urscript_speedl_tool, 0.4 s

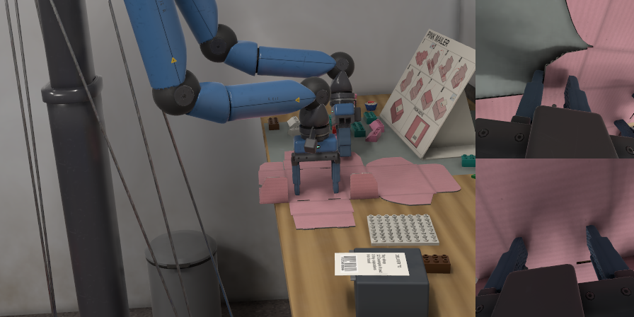R 145 597 1489, 0 100 0, 100 0 -2, 78. L 241 586 1696, -1 94 -34, -1 -34 -94, 30. Base. Camera 611, -2 33 94, 100 6 0

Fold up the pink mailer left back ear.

speedl(in_tool([0.000, 0.000, 0.000, 0.00, 0.00, 0.00]), a=5) # right
rq_move(43) # right
speedl(in_tool([0.001, 0.078, -0.044, 0.26, 0.01, 0.00]), a=5) # left
rq_move(174) # left
set_base([0.000, 0.000, 0.000])
